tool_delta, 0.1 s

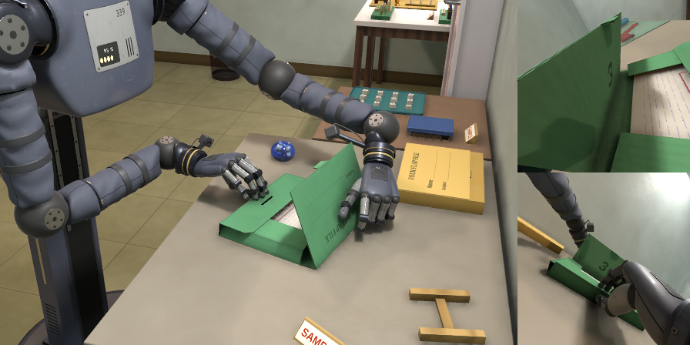R -3 605 1097, 66 66 -36, 57 -75 -35, 14, tips 15 36 123, 21 64 126, 4 66 126, -12 63 122, -27 58 109. L 201 636 1003, -19 95 -23, 3 24 97, 0, tips 64 -96 79, 23 -80 105, 5 -40 64, -10 -38 59, -23 -38 55. Base. Camera 1392, 0 45 89, 100 0 0

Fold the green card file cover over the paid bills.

R499492509503500500486t500500500i500492498m500494499r500499499l500499500 L499500503500500500500t501500500i499500500m500500500r500500500l500500501
